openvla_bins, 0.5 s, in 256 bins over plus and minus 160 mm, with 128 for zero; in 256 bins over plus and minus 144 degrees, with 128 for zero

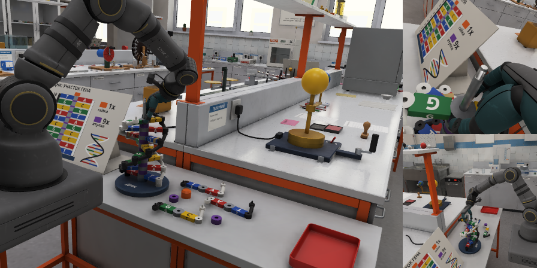R -176 -46 1076, -47 87 11, -31 -28 91, 16, tips 13 19 104, 13 59 106, 5 37 62. Base. Camera 487, 7 -96 -27

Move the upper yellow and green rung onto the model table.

130 94 119 128 128 128 1 129 136 126 129 120 125 128 128 126 128 128 128
